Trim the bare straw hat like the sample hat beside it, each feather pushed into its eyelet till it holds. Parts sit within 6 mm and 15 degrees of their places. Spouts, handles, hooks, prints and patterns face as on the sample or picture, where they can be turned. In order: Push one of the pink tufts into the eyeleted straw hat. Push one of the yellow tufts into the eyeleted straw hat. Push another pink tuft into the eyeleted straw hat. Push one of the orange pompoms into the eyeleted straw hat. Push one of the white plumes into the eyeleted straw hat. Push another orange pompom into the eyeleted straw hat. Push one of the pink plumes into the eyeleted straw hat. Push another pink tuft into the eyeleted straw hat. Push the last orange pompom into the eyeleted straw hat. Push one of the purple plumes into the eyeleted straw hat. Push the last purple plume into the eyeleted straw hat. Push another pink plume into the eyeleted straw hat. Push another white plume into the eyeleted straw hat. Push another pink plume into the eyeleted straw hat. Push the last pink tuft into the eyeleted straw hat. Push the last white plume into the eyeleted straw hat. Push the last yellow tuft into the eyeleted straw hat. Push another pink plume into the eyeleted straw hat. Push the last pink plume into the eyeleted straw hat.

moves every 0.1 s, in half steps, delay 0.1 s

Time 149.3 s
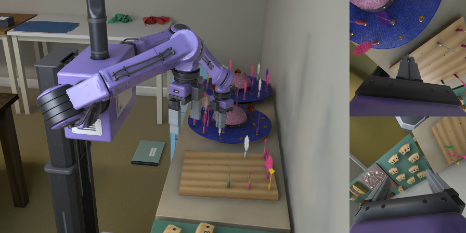C527 R507632501500600500555500584094e433604472 L549706641500600500559500419006e502629709

L512516546
L504516521500498500500
hold
hold
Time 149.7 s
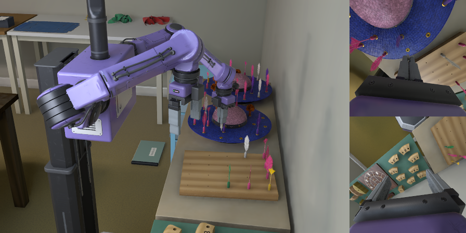C527 R507632501500600500555500584094e433604472 L551708649500600500560500420006e500630711

hold
L500516500
L501532498
L503544499
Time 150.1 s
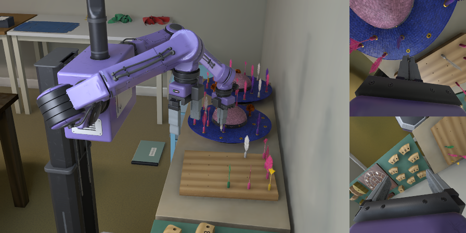C527 R507632501500600500555500584094e433604472 L551710649500600500561500420006e500631711

L503546499501500498500e509522493
L502540501
L498538499
L498534499
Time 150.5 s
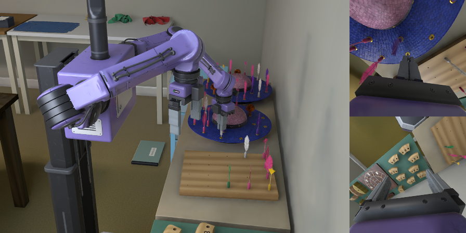C527 R507632501500600500555500584094e433604472 L551717649500600500561500420006e501634710

L498530499
L500520500
hold
L499506502
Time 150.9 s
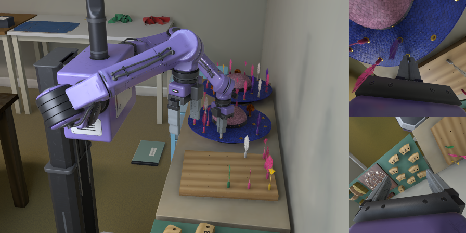C527 R506632501500600500555500584094e433604472 L551719648501600500561500420006e502634710

L499498502
L499496502
hold
hold
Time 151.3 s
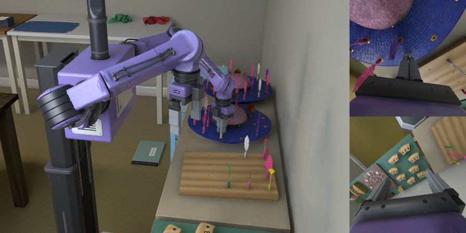C527 R507632501500600500555500584094e433604472 L551719648500600500561500420006e502634710

hold
L500496500500500500516
hold
hold
hold
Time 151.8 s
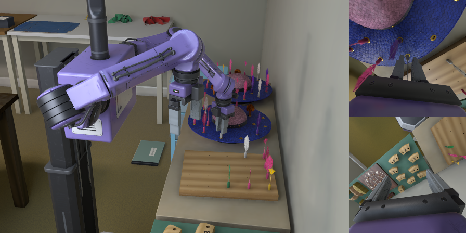C527 R507632501500600500555500584094e433604472 L551719648500600500561500420022e502634710

L500490500
L500472500
L500444500
L500418500
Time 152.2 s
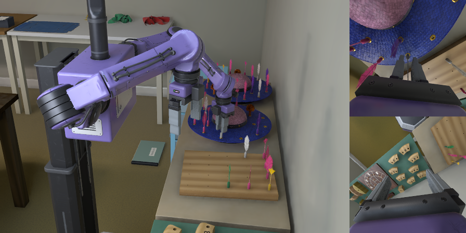C527 R507632501500600500555500584094e433604472 L551715649500600500561500420022e501633710

L498406499
L500406500
L498422499e488484508
L500440500e491486505
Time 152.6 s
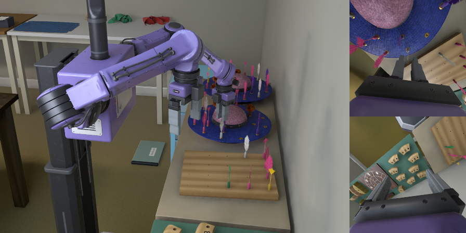C527 R507632501500600500555500584094e433604472 L551700648501600500561500420022e499628712

L500462500e494492504
Le497492501
hold
hold
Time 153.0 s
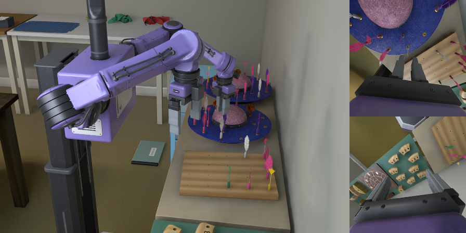C527 R507632501500600500555500584094e433604472 L551696648500600500561500420022e498627712

hold
B500500495
B500500483
B500500465
R497500497 B500500448
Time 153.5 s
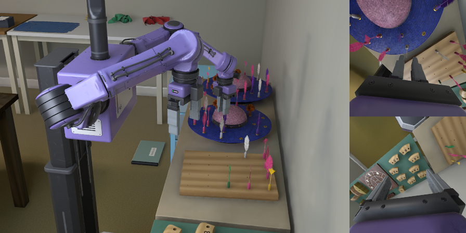C527 R503632498500600500558500581094e427604471 L553696643500600500557500418022e503627709

L500498496 B500500436
L500498496 B500500430
R496500499 B500500431
B500500437
